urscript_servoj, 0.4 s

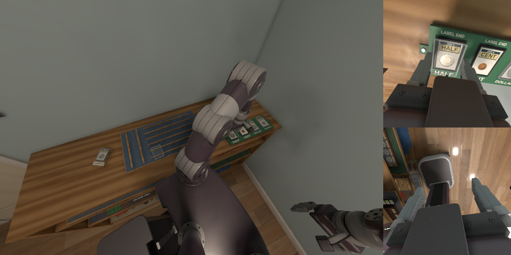R joints -3 -12 25 125 0 41 3, 304 -175 192, 0 0 -100, 0 -100 0, 94. L joints 16 32 21 103 3 26 62, 420 289 44, -1 -3 -100, 99 -14 0, 57. Torso joints 732. Base. Head 59 56. Camera -21 61 735, 29 47 -83, 85 -52 0
servoj([-0.0567, -0.2030, 0.4401, 2.1859, -0.0008, 0.7186, 0.0572]) # right
rq_move(0) # right
servoj([0.2875, 0.5517, 0.3653, 1.7916, 0.0596, 0.4482, 1.0850]) # left
rq_move(100) # left
set_torso([0.732])
set_base([0.000, 0.000, 0.0000])
set_head([1.0245, 0.9834])

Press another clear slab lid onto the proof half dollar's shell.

servoj([-0.0563, -0.2020, 0.4401, 2.1851, 0.0000, 0.7191, 0.0563]) # right
servoj([0.2841, 0.5634, 0.3665, 1.7818, 0.0660, 0.4429, 1.0829]) # left
rq_move(127) # left
set_base([0.000, 0.000, 0.0001])
set_head([1.0225, 0.9834])
